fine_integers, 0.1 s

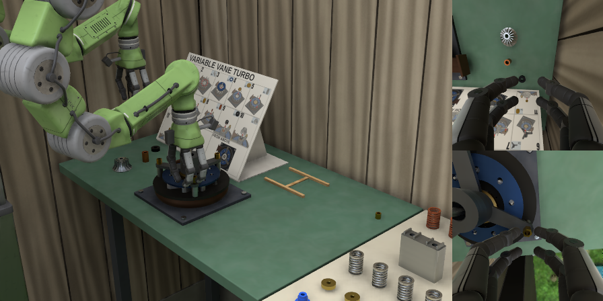R 369 -131 103, 0 0 -100, -7 -100 0, 20, tips 19 -18 147, 18 18 147, -18 17 147, -18 -17 146. L 480 296 186, 0 0 -100, -2 100 0, 29, tips 19 23 147, 18 -22 147, -18 -23 146, -18 23 147. Base. Camera -410 -1287 773, 56 72 -40, 78 -62 -3
36944,-13082,10338,31386,-1127,-8,2022,1850,-1806,14673,1842,1816,14698,-1842,1748,14690,-1842,-1728,14628,47985,29613,18568,-268,31403,6,2927,1877,2279,14674,1842,-2248,14693,-1842,-2268,14637,-1842,2259,14652,0,0,0

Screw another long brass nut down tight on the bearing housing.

36912,-13624,10290,31174,3797,-22,2002,1851,-1810,14602,1842,1814,14707,-1842,1763,14697,-1842,-1677,14636,48014,29632,18547,-268,31393,10,2877,1878,2280,14670,1842,-2258,14688,-1842,-2279,14632,-1842,2268,14647,-16,-1,0
